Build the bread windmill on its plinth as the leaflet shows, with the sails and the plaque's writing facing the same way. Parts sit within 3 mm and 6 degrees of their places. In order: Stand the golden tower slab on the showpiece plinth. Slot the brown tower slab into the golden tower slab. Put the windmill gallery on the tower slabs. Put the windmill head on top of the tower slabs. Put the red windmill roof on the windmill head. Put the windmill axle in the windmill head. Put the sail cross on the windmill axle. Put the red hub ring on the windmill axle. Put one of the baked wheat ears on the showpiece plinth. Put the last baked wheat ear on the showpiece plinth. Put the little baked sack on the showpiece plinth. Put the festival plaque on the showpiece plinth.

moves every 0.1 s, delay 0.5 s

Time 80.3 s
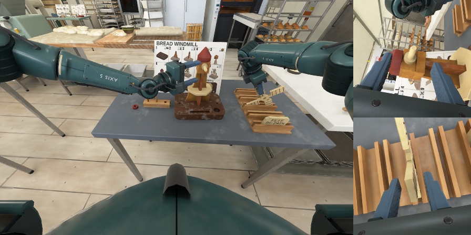C545 R606582375558581496494500400036e590524306 L524553364582500557499600500059e419516304 E500546

hold
hold
hold
R500492500 L492504501496499500500
R500481500 L481510503490499501500
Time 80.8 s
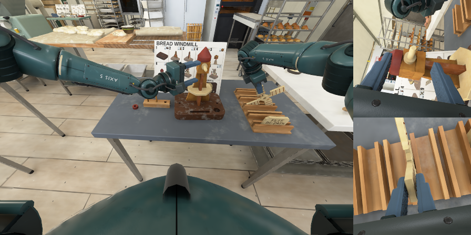C545 R606582375558581496494500400010e590524306 L524553364582500557499600500059e420516304 E500546

R498470499500500501500 L467517504483498501500
R495465498500500503500 L455523505477498502500e465505484
R481469493500500511500 L451525504474498502500e460515481
R464476486500499521500 L451526503473497502500
R455481483500499526500 L450526503474497502500
R452482482501499529500 L448526503474498503500
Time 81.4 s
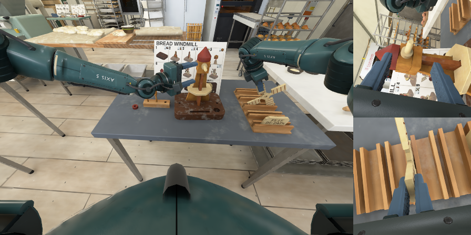C545 R606577375558582496494500400009e590520305 L518556364582507557499599489059e413517301 E500546

R451483483501499530500 L446527502473498503500
R452483484500500530500 L447526501472498502500
R452483485500500530500e516502490 L447526503472498502500e494505493
R452482487500499530500e515505491 L446527505473498503500e500501500
R451479488500499531500e514508492 L446527509474498503500e507503508
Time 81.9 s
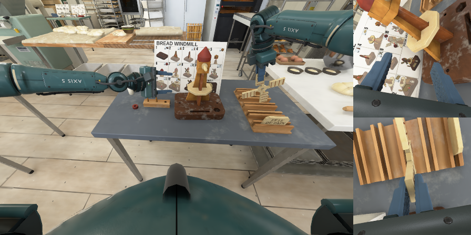C545 R590562369528596498496499400009e598513298 L491570367578537550497582444059e392533290 E500546

R451479490500499531500 L450526512475498502500
R452479494501499529500 L457523513478498502500
R456479497501499527500 L464519512482498502500
R467483502500500521500 L471515510486499502500
R481490508500500513500 L477513509489499502500
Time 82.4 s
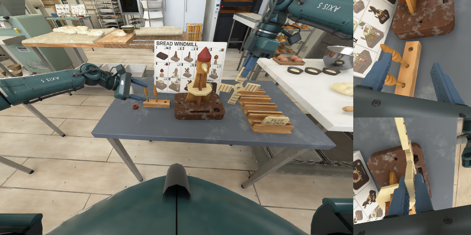C545 R564552361472596499498499400009e606515293 L461585369574562527497543410059e389538288 E500546

R490496509500500507500 L485513508491499502500
R496499505 L496516506493499502500
L504515503
L504508501499500501500
hold
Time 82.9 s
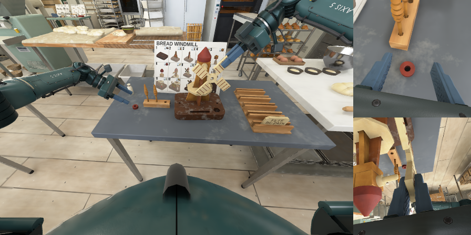C545 R542541359432574500500500400009e608520294 L439595375572569506500509400059e403543299 E500546

hold
hold
R500499502
R499497504
R498497505
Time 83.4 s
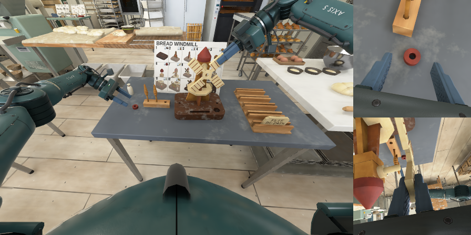C545 R540540361430571500501500400009e607521295 L438601377571571501501500400059e412548304 E500546

R499497505
R499497505
R500498505
R500499505
R500500505
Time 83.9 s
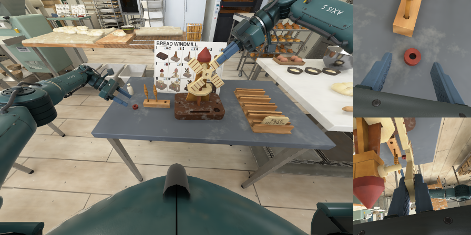C545 R540540362430571500501500400009e605520296 L438602377570571501501500400059e412548304 E500546

R499500506
R500500506
R500499506 L500501500
R500499506
R500500505
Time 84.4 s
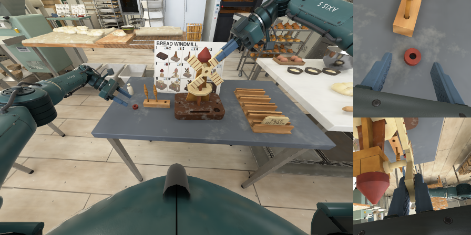C545 R540539365430571500501500400009e602520298 L438602377570571501501500400059e412548304 E500546

R500500505
R500500506
R500499506
R500499506
R500500506501500500500
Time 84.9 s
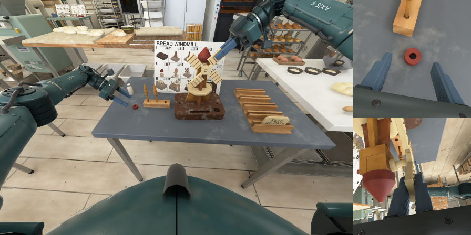C545 R540539368430571500501500400009e599520300 L438602377570571501501500400059e412548304 E500546

R500500506
R500499505
R500500503
hold
hold
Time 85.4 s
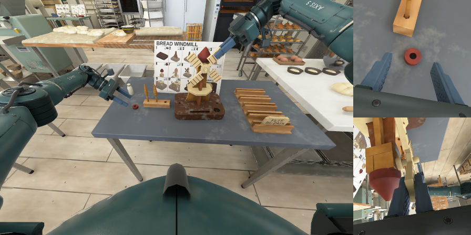C545 R540539372429571500501500400009e595520302 L438602377570571501501500400059e412548304 E500546

R500500500500500500530
hold
hold
hold
hold
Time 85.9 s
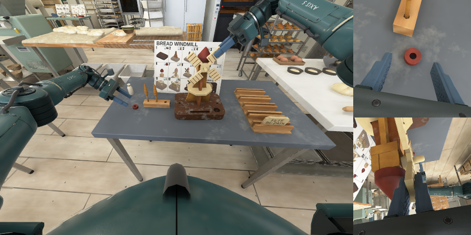C545 R540539373429571500501501400009e594520303 L438602377570571501501500400059e412548304 E500546

hold
R500499500
R504495500 L503505500
R509490500 L507511499
R514486500 L511515498
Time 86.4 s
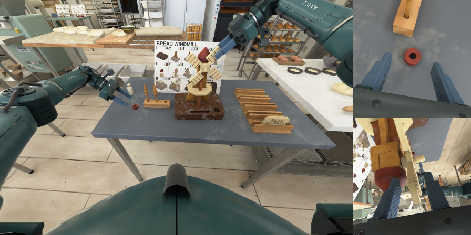C545 R540539373429571500501501400039e594520303 L438602377570571501501500400059e412548304 E500546

R517484500 L513515499
R515485500 L513514500
R512488501 L513512500
R507493501 L508508500
hold
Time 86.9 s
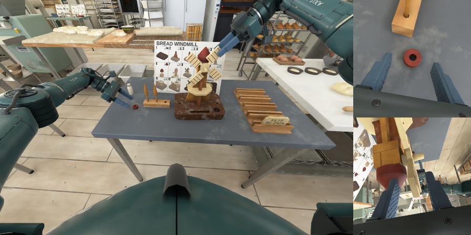C545 R544535373429571500501501400039e593518303 L441606376570571501501500400059e412549304 E500546

hold
hold
L500500500500501500460
L500500500500501500460
L500500500500500500460
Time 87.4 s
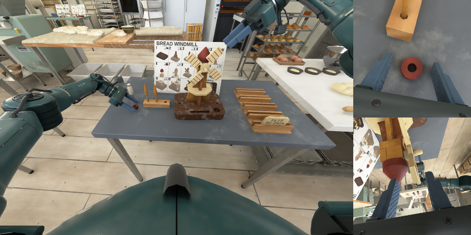C545 R549530373429571500501501400039e591516303 L446611376570571501501500400059e413552304 E500546

L500500500500499500460
L500500500500500500462
hold
R502503498 L501496500
R508510494 L501485499
R515518490 L505477497503502502500
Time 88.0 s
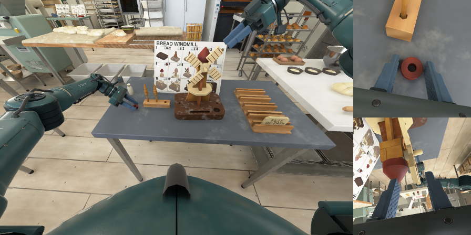C545 R549530373429571500501501400039e591516303 L446611376571571501501500400032e414552304 E500546

R522527486 L515476493507505505500
R527533482 L524477488511507507500e474470488
R531538479 L530476485515509509500e477467487
R532540478 L534476484517511511500e485472490
R532541479 L540476484519513512500e494471494
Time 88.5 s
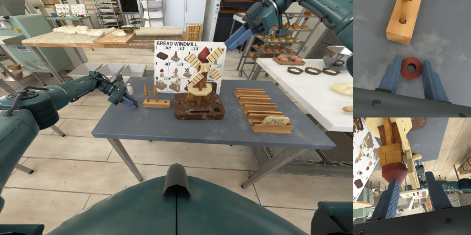C545 R552534371430571500501501400039e598518300 L447605376570572501499502400031e409548303 E500546

R532540479499500500500 L544475485520513513500
R532540478 L547474486521514514500
R531538479 L547476488521514514500
R528536481 L549476491521514513500
R524530483 L548476493521513513500
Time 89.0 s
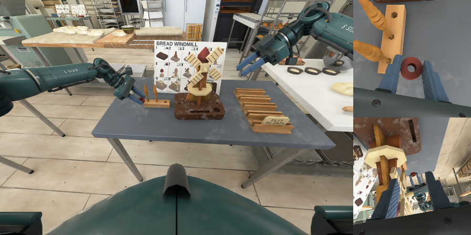C545 R568555360430571501500501400039e617529287 L464592369556582512478528407031e400532297 E500546

R518522488 L547476493521513514500
R511514493 L548474493521514514500e543464503
R505507497 L549474494521514513500e546465500
L548474494521513513500e547470497
Re499497500 L548472493521513513500
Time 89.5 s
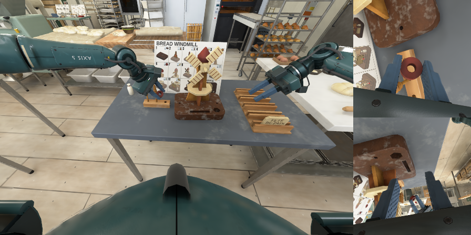C545 R584575350429571500500500400039e627537275 L490579363540585534446552434031e411513299 E500546

L546472494521513513500
L542473495519512512500
L536477497516510510500
L524485504511506506500
L513492507506504503500
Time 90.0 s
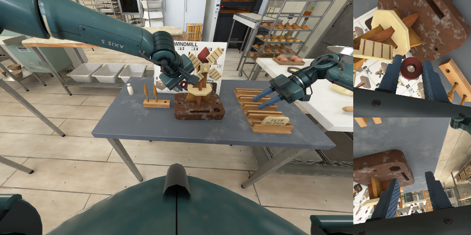C545 R587579348430571500500500400039e628538273 L517564359531576557419553473031e436496299 E500546

L504497505
hold
L500500500500500500500
hold
L500501501
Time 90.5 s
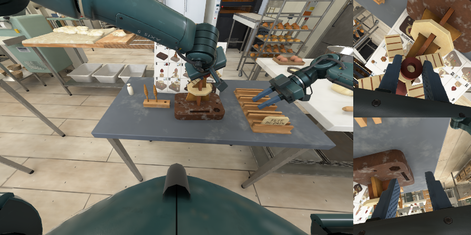C545 R587579348430571500500500400039e628537273 L533554360530564571410543500031e451491296 E500546

L499502503
L499503504500499500500
L499503505
L500503505
L500502505
L500500505
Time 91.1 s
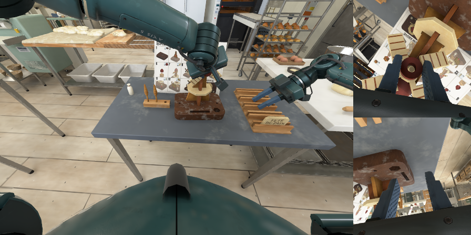C545 R587579348430571500500500400039e628537273 L533555361530564571409542500031e451492296 E500546

L500500506
L500500506
L500500506
L500500505
L500500505
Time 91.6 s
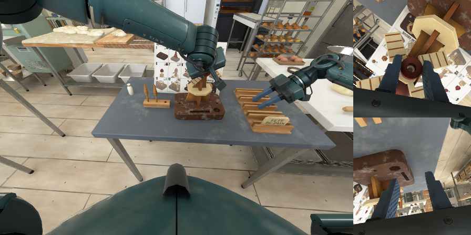C545 R587579348430571500500500400039e628537273 L533556363529564571409542499031e452493297 E500546

L500499506
L500499506
L500500505
L500500505
hold
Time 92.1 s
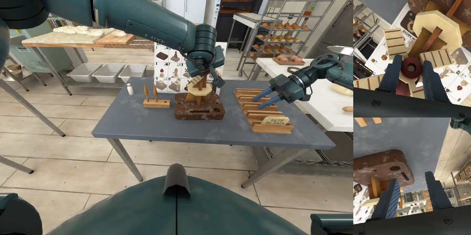C545 R587579348430571500500500400039e628537273 L533556367530564571409542499031e452495298 E500546

hold
L500499500501500500515
hold
L500500500500500500500
hold
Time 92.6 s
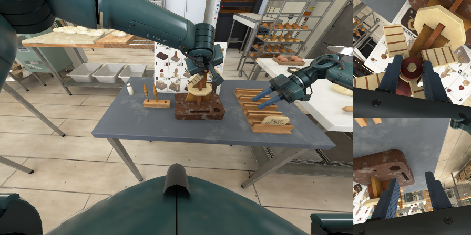C545 R587579348430571500500500400039e628537273 L533556369529564571409542499031e453496299 E500546

hold
L498496495
L495489487
L489486483498496496500
L484491483496491490500
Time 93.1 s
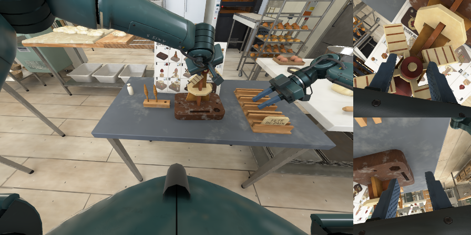C545 R587579348430571500500500400039e628537273 L533555369529564571409542500046e453496299 E500546

L481499488494487485500e482492494
L480506493493483482500
L480510497492482480500
L480511499491481479500
L479511500491481479500
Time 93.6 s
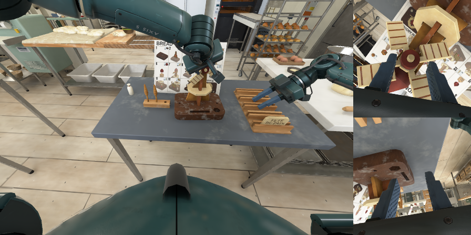C545 R587579348430571500500500400039e628538273 L529551363529564571413549493046e447491296 E500546

L479510501492482479500
L479510502492482479500
L478510503492481480500
L477511504492481480500
L477510505492482479500
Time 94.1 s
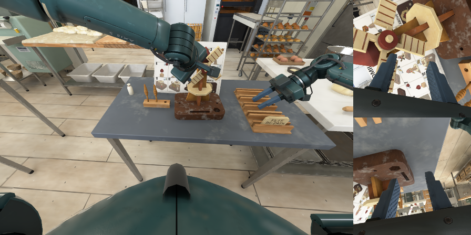C545 R587579348430571500500500400039e628537273 L518555361529563572445572458046e436493297 E500546

L477510505492481479500e477516501
L477509506492481480500e479515500
L477510506492482480500e477517499
L475511506492482479500e476519497
L472512507492481479500e476520496
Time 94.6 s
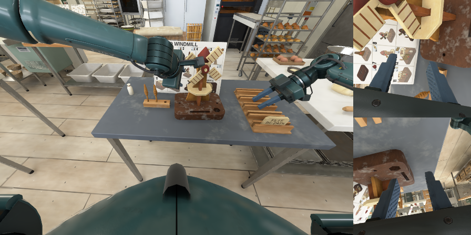C545 R587579348430571500500500400039e628537273 L505561362528563572495576435046e422502299 E500546

L470513507492482480500e474521494
L467515508492482480500e474522492
L463516509492481479500e473523489
L461517510492482480500e474522487
L459518511492482480500e474522485
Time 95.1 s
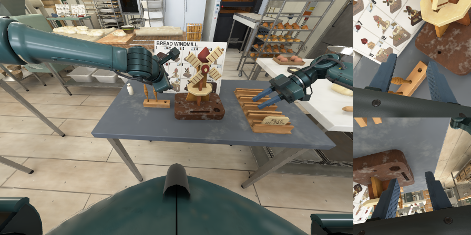C545 R587578348430571500500500400039e628537273 L491566366527564572547557432046e410512298 E500546

L458519511493482480500e476522484
L461519511493483482500e480519485
L474517512495488487500e491512493
L490515514498494493500e501508502
L499511511499498498500e505506506
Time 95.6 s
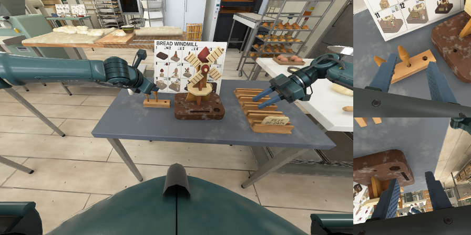C545 R587578348430571500500500400039e628537273 L471575371527565572584521450046e395524291 E500546

L501505505
L500500501
hold
R500500500 L500500500500500500494
L502504503
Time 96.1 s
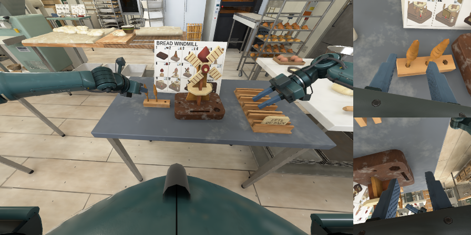C545 R587578348430571500500500400039e628537273 L460584377526565571594500466046e391530289 E500546

L504509507
L505513510
L505513513
L505513514
L505511512
L503507508
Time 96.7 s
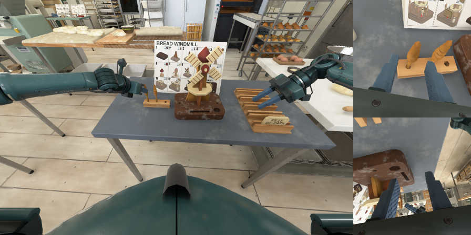C545 R587578348430571500500500400039e628537273 L460585378526565571594500466040e392532291 E500546

L501502504
hold
hold
L500500500500500499460
hold
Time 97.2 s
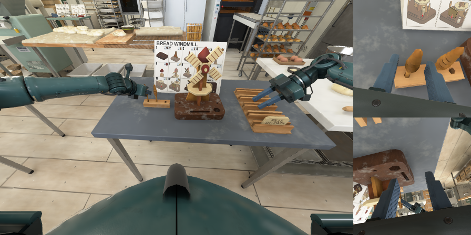C545 R587578348430571500500500400039e628537273 L463592385526565571594500466040e397535295 E500546

hold
hold
hold
hold
L500498500
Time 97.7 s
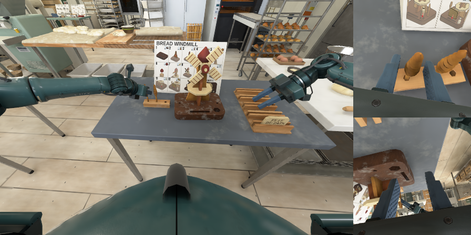C545 R587578348430571500500500400039e628537273 L463592385527565571594499466027e397536295 E500546

L500488500
L501476499e499485498
L503467496e499479497
L508461492
L517458484500502501500
L529460478500503501500
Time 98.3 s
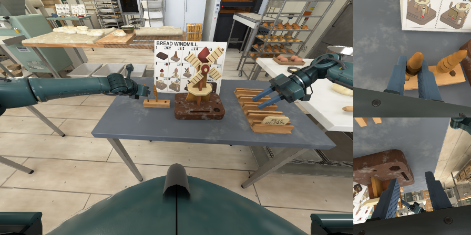C545 R587578348430571500500500400039e628537273 L463592385527565571594499466018e397535295 E500546

L542472481501505500500e515484508
L551488490501506500500e527489517
L554507502500506501500
L554520509500506500500
L552524506501506500500
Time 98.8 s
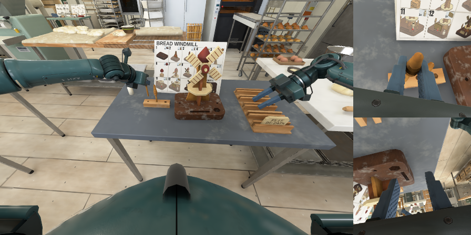C545 R587578348430571500500500400039e628537273 L469572380528564571593500464018e397524293 E500546

L545520500501505500500e532512516
L531518497501504500500e522509510
L516516497e513508506
L506509499
L501503500
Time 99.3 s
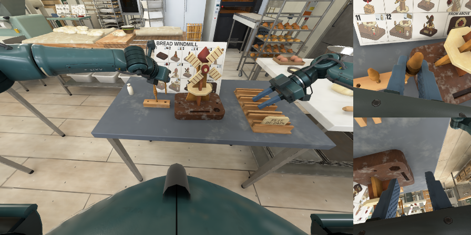C545 R587578348430571500500500400039e628537273 L496572379535565568589500454018e415525305 E500546

hold
hold
L500501500
L500503499
L500504499
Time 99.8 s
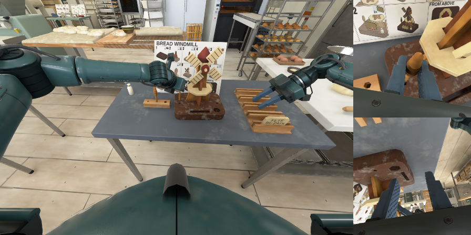C545 R587579348430571500500500400039e628537273 L508580378538564567587501450018e422528308 E500546

L499505499500500499500
L499506499
L500506499
L500505499
L500505499
L500506500
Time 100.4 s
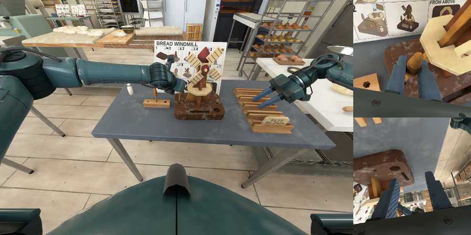C545 R587579348430571500500500400039e628537273 L508581377538564567587501450018e422529308 E500546

L500506500
L500505500
L500505500
L500506500
L501506499
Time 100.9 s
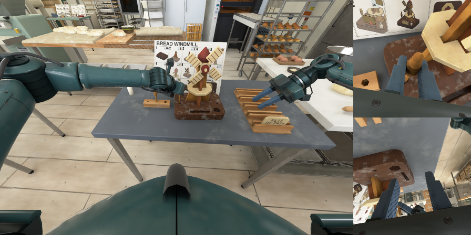C545 R587579348430571500500500400039e628537273 L508585377538564567587500450018e421532308 E500546

L501506499
L500505500
L500506500
L500506499
L500505499
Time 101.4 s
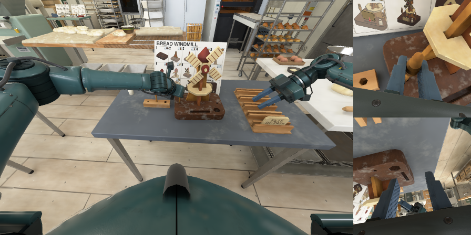C545 R587579348430571500500500400039e628537273 L508588377538564567587500450018e422534308 E500546

L500504499500500500500
hold
hold
L500500500500500500500
hold
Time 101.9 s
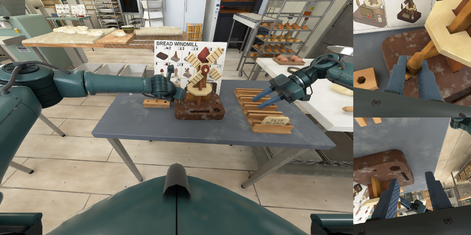C545 R587578348430571500500500400039e628537273 L508590377538563568587501450018e422536309 E500546

hold
hold
L500501500500500500516
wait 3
R499500500501499500500 L500499500
R491498500504496499500 L497495494499500500500
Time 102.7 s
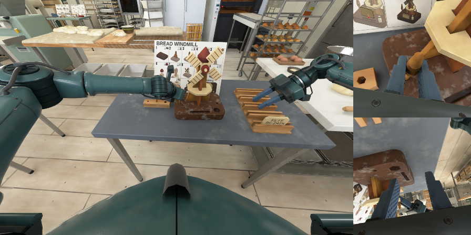C545 R587579348430571500500500400039e628537273 L508590377538563568587501450018e422536308 E500546

R480496499507493497500 L492490486
R467493499513489494500 L482486481499497500500
R457491499517485492500 L471486480499493500500
R451490499519482491500 L457493486498487500500e471493486
R449490500520481491500 L446501494498482500500e472496485
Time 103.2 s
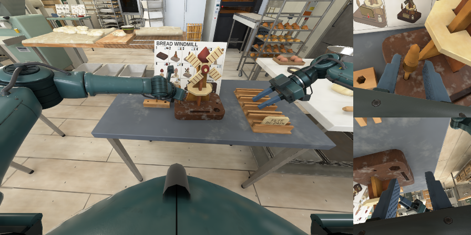C545 R587578348430571500501502400039e628537273 L508590376538563568587501450034e421535308 E500546

R450489501521481491500 L441505503497479500500e476500486
R452489501520481491500 L441505512497479500500e481502488
R454489501520481491500 L443505519497480500500e485502490
R455489501520481491500 L445505524498480501500e490500493
R455488502521481491500 L446504528498480501500
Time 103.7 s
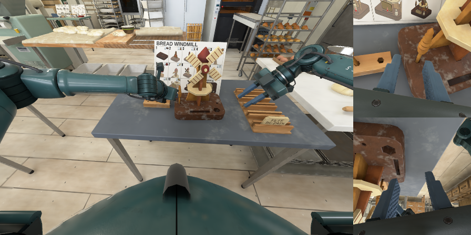C545 R565574347440580505529527408039e626534277 L492584368528564571593500463034e407532302 E500546

R457489503520481491500 L450503531498482500500
R457488504520481491500 L453503535498483500500
R457489504520481492500e477485518 L458503537498485500500
R458490505521481491500 L463503537498487500500
R459493506521481491500 L469504534499489500500
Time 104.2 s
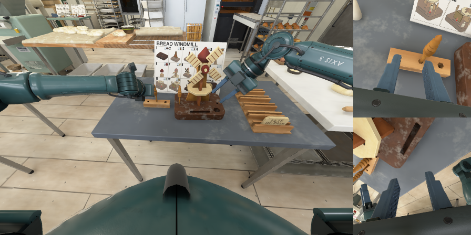C545 R539568348451586517565549442039e617529287 L461587377500568573600499501034e399533297 E500546

R460498510520481491500 L479508526500493500500
R462505515520481491500 L489511518
R464512520521481491500 L497508510
R465518524521481492500
R467525528520481492500
